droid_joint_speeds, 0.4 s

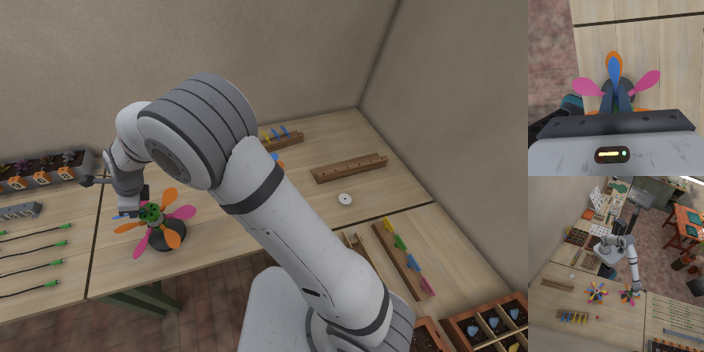R joints -69 40 94 24 36 -67, 235 605 192, -15 29 -95, 89 46 0, 8. Torso joints 598. Base. Head 11 53. Camera -4 165 801, 59 12 -80, 20 -98 0

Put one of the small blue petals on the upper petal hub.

[0.00, 0.00, 0.00, 0.00, 0.00, -0.01, 0.82, 0.000, 0.000, 0.000, 0.000, 0.00, 0.00]
